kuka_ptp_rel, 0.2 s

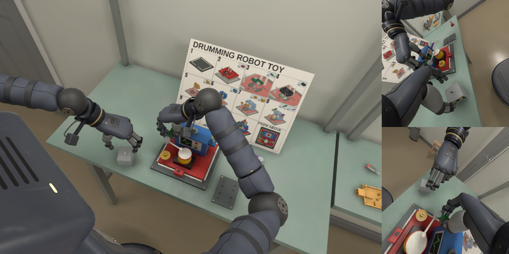R joints 60 21 -53 95 81 -82 -27, 493 16 900, -2 2 -100, 1 100 1, 8, tips 15 36 124, 24 59 125, 6 59 125, -10 43 56, -22 42 51. L joints 102 62 -113 131 85 -41 2, 394 134 881, 0 1 -100, -39 92 1, 59, tips 15 -10 124, 24 -84 125, 6 -84 125, -10 -41 66, -21 -39 60. Torso joints 616. Base. Camera 65 -207 1591, 56 20 -80, 40 -92 5

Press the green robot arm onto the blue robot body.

R: PTP_REL {A1 -0.01, A2 0.06, A3 0.01, A4 0.15, A5 0.00, A6 0.00, A7 0.08}
R: GRIP(0.0)
R: SET_thumb({thumb_x -2.0, thumb_y -16.1, thumb_z 5.0})
R: SET_index({index_x 1.1, index_y 9.1, index_z 2.1})
R: SET_middle({middle_x 0.9, middle_y 8.0, middle_z 3.0})
L: PTP_REL {A1 0.03, A2 0.02, A3 0.00, A4 0.11, A5 -0.11, A6 -0.03, A7 0.14}
L: GRIP(59.5)
